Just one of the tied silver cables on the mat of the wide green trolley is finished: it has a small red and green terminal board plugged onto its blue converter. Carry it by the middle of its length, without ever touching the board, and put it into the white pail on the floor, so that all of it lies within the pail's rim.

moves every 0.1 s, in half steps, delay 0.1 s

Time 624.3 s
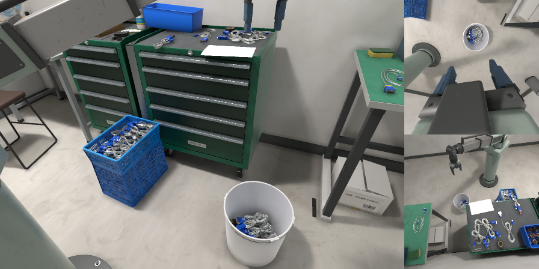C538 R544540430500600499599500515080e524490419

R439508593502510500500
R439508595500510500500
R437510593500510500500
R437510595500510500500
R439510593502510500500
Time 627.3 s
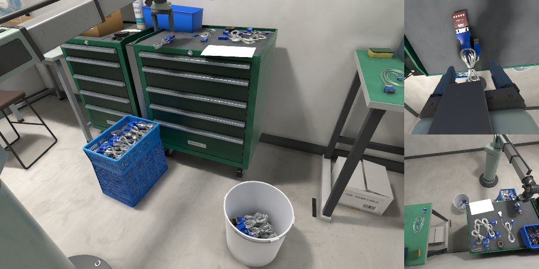C538 R451569570500600500594500466080e440515547

hold
hold
R502504498
R508520491
R511540486
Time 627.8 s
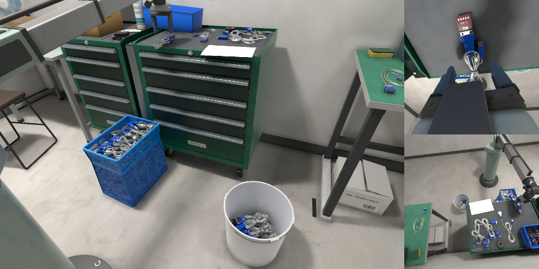C538 R450571571500600500594500466080e439517549

R509550488
R503548495500500500460
R500538498500502500460
R500528500500502500460
R500514500500500500500
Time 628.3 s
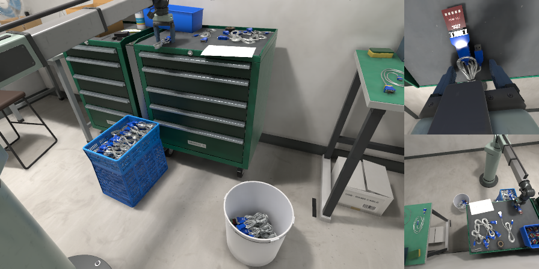C538 R452583569500600500594500466076e440528547

R500502500500498500460
R500498500500500500460
R500500500500500500460
R500500500500500500490
R500500500500500500490
